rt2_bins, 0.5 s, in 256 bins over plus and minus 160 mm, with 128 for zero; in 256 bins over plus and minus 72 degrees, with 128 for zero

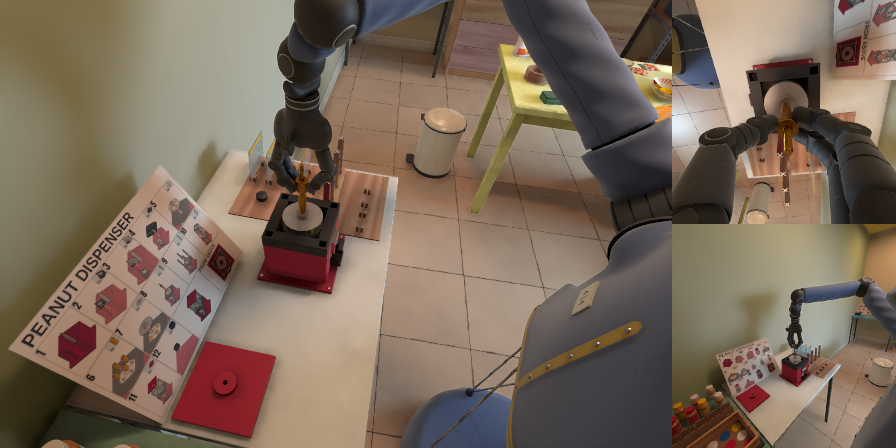R 714 -58 259, 0 0 -100, 99 12 0, 17, tips 0 -19 177, 15 20 177, -15 21 177. Base. Camera 402 451 788, 28 -61 -74, -89 -46 5

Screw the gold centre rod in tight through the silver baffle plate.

0 129 127 128 128 128 146 221 128 118 131 128 135 130 128 139 131 128 128 128
